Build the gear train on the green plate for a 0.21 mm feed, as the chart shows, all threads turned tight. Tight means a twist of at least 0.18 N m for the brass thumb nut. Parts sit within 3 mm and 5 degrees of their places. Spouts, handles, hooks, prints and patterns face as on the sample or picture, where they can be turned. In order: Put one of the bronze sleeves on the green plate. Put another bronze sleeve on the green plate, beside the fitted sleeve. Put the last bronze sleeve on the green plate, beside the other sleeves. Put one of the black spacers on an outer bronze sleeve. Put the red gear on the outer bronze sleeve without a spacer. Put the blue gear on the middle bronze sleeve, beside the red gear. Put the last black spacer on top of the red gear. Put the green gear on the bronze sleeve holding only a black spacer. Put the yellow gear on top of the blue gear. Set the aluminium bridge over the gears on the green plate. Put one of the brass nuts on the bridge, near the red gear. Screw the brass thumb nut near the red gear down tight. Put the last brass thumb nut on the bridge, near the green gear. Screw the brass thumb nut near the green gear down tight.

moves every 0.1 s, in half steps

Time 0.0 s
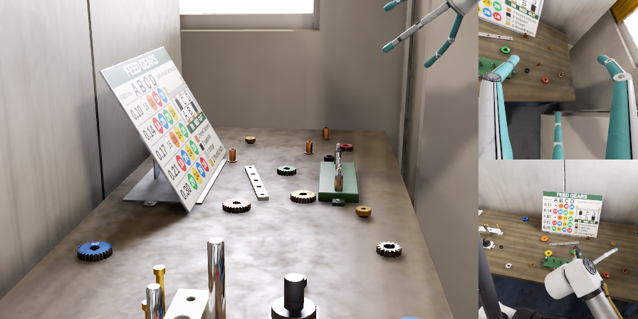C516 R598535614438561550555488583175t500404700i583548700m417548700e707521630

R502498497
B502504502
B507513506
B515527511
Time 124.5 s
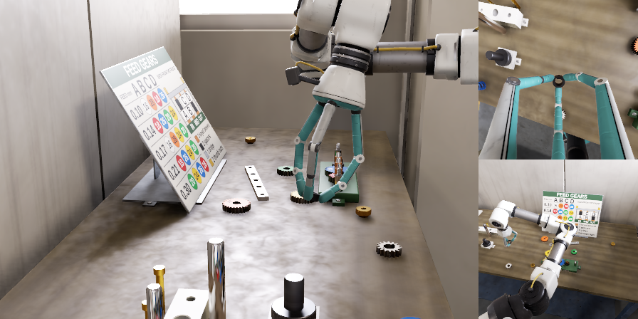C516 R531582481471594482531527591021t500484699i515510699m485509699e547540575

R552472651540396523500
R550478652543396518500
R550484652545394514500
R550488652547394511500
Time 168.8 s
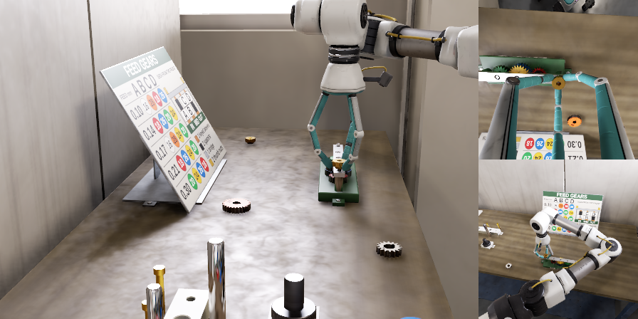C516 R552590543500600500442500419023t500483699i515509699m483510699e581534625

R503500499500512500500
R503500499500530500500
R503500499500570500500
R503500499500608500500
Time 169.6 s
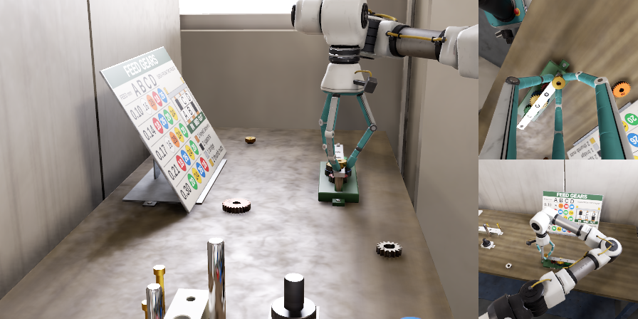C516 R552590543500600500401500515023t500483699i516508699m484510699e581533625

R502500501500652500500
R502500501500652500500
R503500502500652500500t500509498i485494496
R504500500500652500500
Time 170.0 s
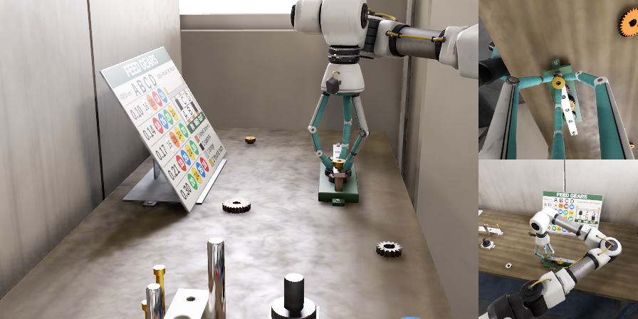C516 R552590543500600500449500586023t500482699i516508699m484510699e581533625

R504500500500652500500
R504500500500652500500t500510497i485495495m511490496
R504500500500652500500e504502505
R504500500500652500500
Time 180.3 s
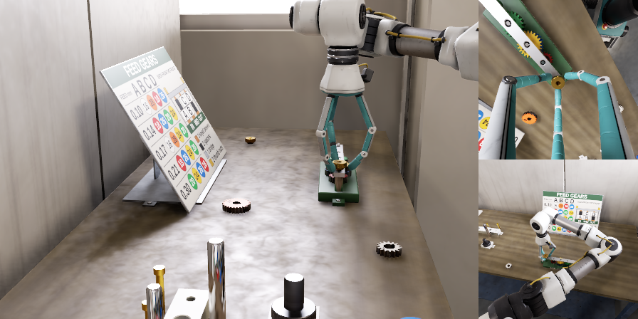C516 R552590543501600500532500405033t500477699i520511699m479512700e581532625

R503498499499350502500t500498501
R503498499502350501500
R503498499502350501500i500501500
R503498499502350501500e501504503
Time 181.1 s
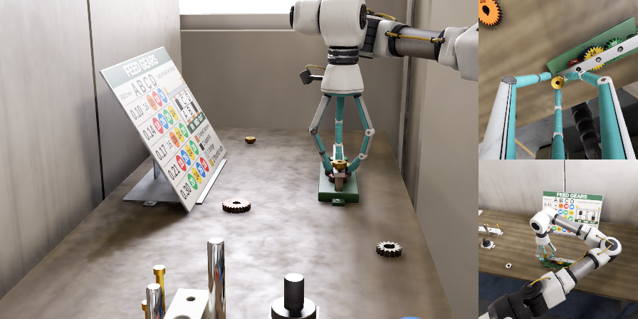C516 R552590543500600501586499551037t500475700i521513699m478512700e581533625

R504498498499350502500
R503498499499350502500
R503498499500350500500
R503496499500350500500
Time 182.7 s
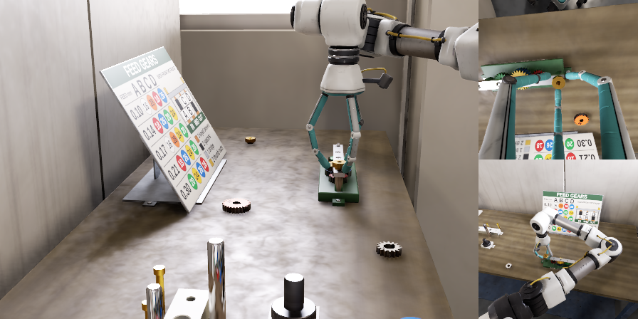C516 R552590543500600500436500423037t500475700i521513699m478512700e581532626

R503498499
hold
hold
R503496499500502500500t500503500i498499500m503499500
R503496499500504500500t500506500i496497500m505497500
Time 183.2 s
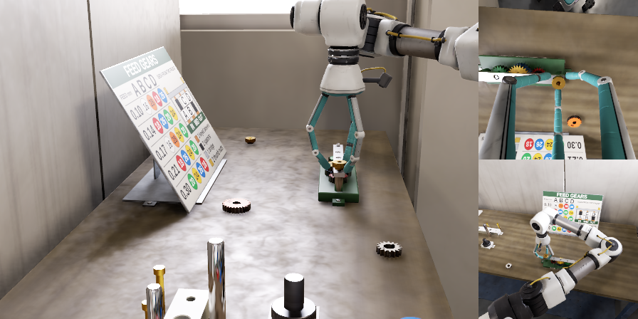C516 R552590543500600500442500419036t500476700i521512699m479512700e582532626

R503498499500508500500
R503498499500512500500t500506500i496498500m505497500
R503498499500522500500t500506500i496498500m501500500
R504498498500540500500t500501500i499500500m502499500
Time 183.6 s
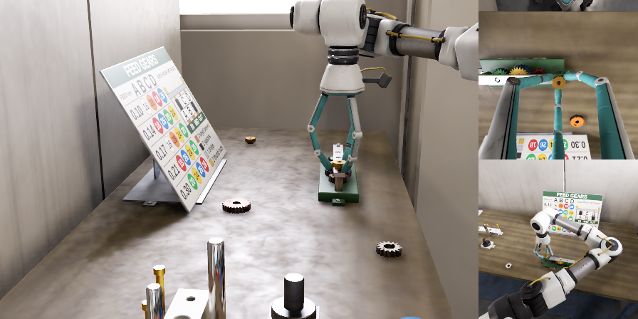C516 R552590544500600500436500423026t500482700i517510700m483511700e582532626

R504498498500576500500t500505498i494497498m507495497
R502498497500612500500t500508496i489494496m512492495e502504504
R503498499500636500500t500508497m511492496
R503496499500644500500i490495497m510493497
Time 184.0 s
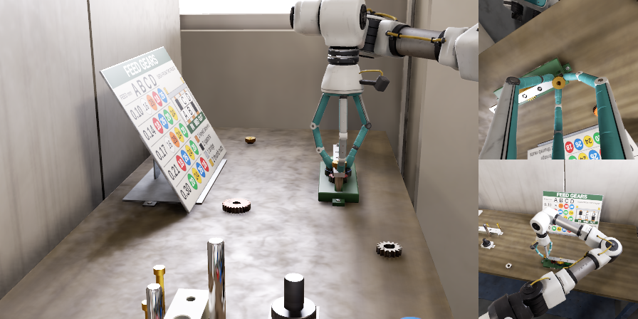C516 R552590543500600500405500469024t500483699i517509699m484510699e581533625

R503496499500648500500i490496497
R503496499500648500500m509494497
R503498499500648500500
R503498499500648500500
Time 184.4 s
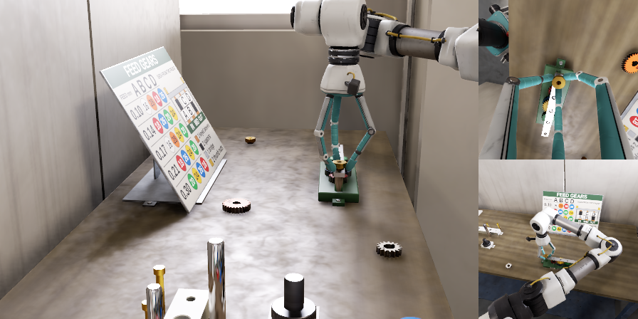C516 R552590543500600500415500553024t500482699i517509699m484510699e582533626

R503496499500648500500t500509497i488495496m510493496
R503496499500648500500t500510497i486495496m511492496
R503496499500648500500t500511497i485494495m513491495
R503496499500648500500
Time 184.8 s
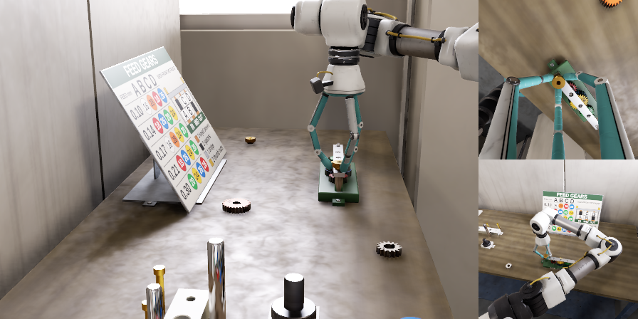C516 R552590543500600500486500599023t500482699i517509699m484509699e581532625

R504496500500648500500
R504498500500648500500
R504498500500648500500e501504503
R504496500501648498500
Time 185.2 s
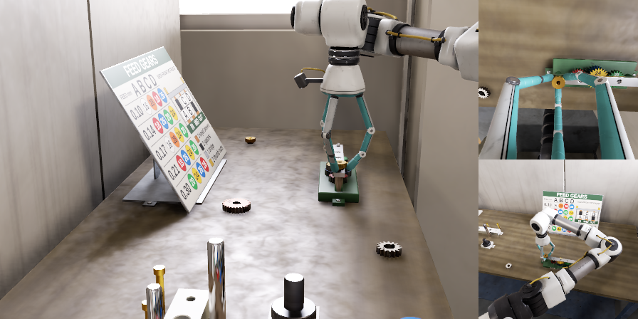C516 R552590543500600500568500574023t500482699i516509699m484509699e581532625

R504496500501648498500
R504498500500648500500
R504496500500648500500
R504496500500648500500
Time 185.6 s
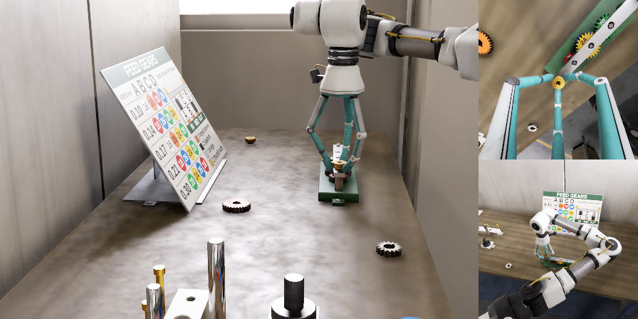C516 R551590543500600500600500495023t500482699i516509699m484508699e581533625

R506496499500648500500
R506498499500648500500
R506496499500648500500
R504496498498648499500i487493495m514493495
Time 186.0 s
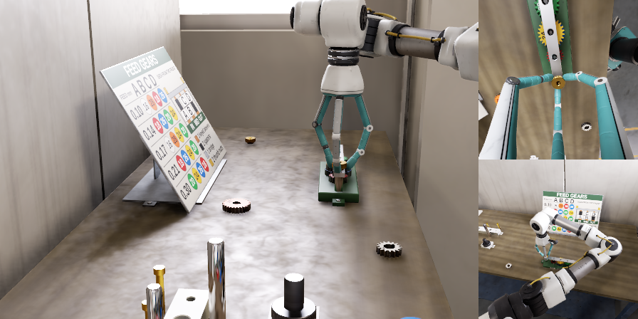C516 R552590543500600500560500420023t500482699i516509699m483508699e581532625

R504496498498648499500
R504496498500640500500
R504496498500600500500
hold
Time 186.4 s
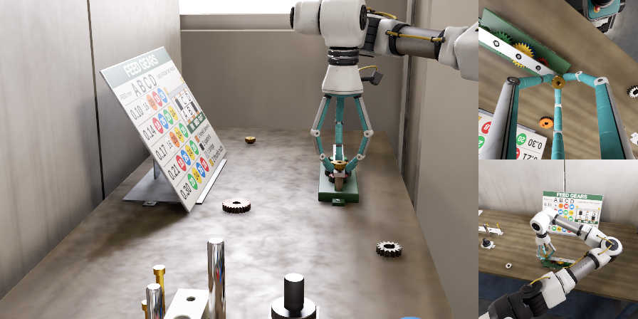C516 R552590543500600500484500401023t500482699i516509699m484509699e581532625

Rt500508498i491496497m509495497
Rm510494497
hold
Rt500506498i493497498m507496498
R503496499500498500500t500502499i498499499m503499499
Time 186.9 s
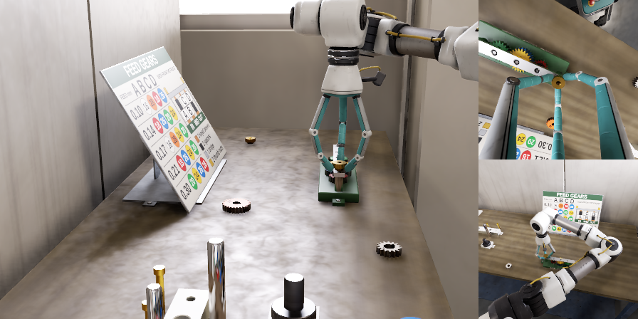C516 R552590543500600500477500403024t500482699i516509699m483509700e581532625

R503498499500496500500t500499500i501500500m500501500
R503498499500486500500t500499500i501501500m499501500
R504498498500470500500t500498500i501501500m498501500
R504496498500430500500t500498500i502501500m498501500
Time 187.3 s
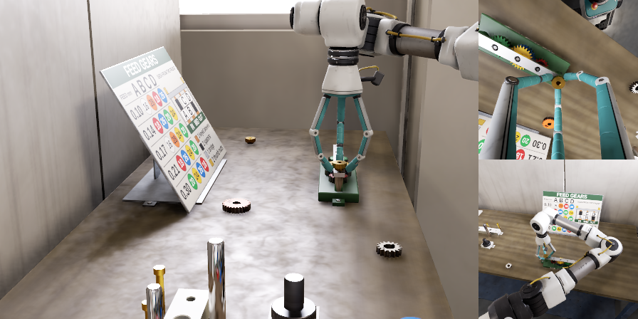C516 R552590543500600500488500401029t500480699i518510699m481510700e582532626

R504496498500392500500t500495500i504502500m496502500e502504504
R503496499500364500500i503502500m497502500
R503498499500354500500
R503498499501350503500
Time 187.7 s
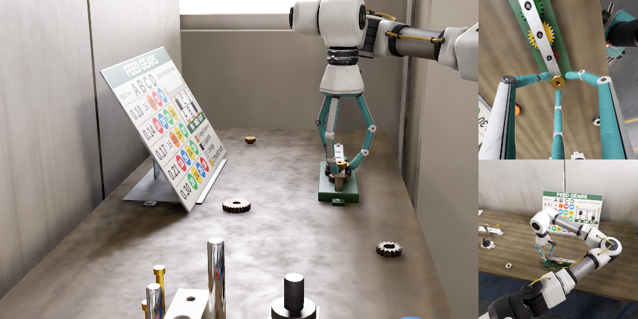C516 R552590543501600500561499421037t500475700i521512699m478512700e581533625

R503498499501350503500
R503496499499350502500
R503498499500350500500
R503498499500350500500
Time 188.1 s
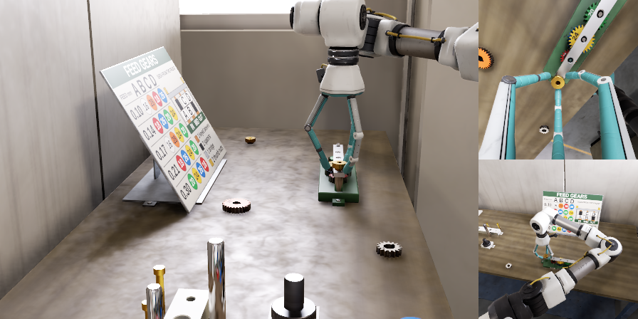C516 R552590543500600500600500498037t500475700i521512699m478512700e581533625

R503498499502350501500
R503496499501350503500
R504496498500350500500
R504496498500350500500
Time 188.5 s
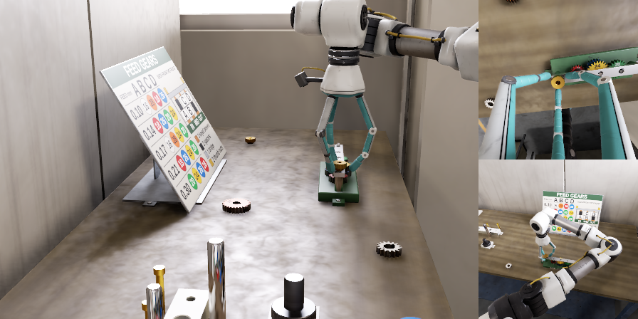C516 R552590543500600500564500577037t500475700i521512699m478512700e581532625

R504498498500350500500e504502505
R503498499499350502500
R503498499499350502500
R504496500500352500500
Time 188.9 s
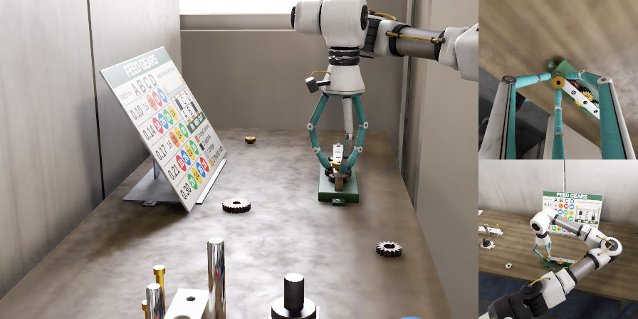C516 R552590543499600500481500598037t500475700i521512699m478512700e581533625

R503498499500352500500
R503498499500350500500
R503498499500350500500
R503496499500350500500
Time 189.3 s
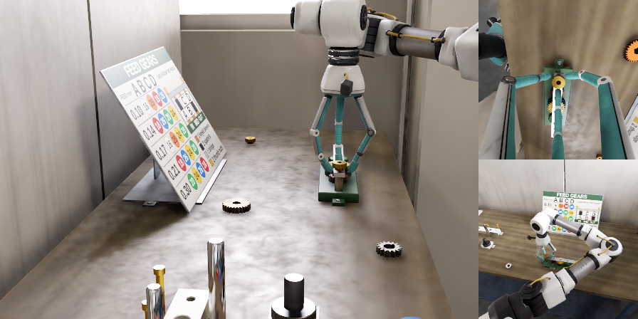C516 R552590543500600500412500547037t500475700i521512699m478512700e582532626

R503496499500350500500
R503498499500350500500
R503498499499350502500
R503498499499350502500e504504505
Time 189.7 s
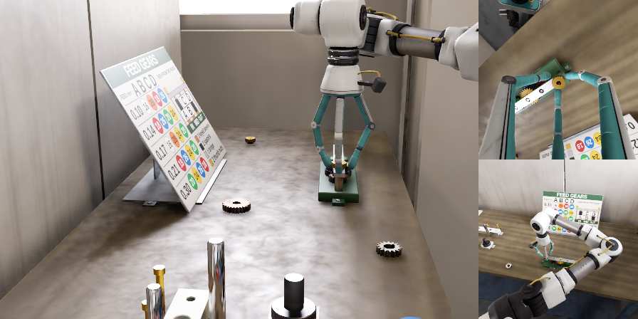C516 R552590543500600499408500461037t500475700i521512699m478512700e582532626

R503496499499358502500
R504496498502400501500
R503498499502448501500
R504498498
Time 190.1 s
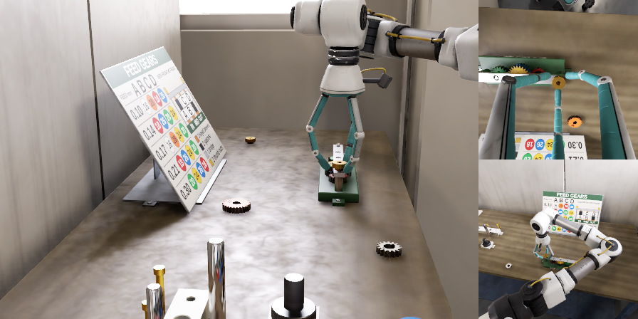C516 R552590543500600500442500419037t500475700i521512699m478512700e581533625

hold
hold
R503496499500502500500t500505500i496498500m505497500
R503498499500504500500
R503498499500508500500t500505500i496498500m505497500
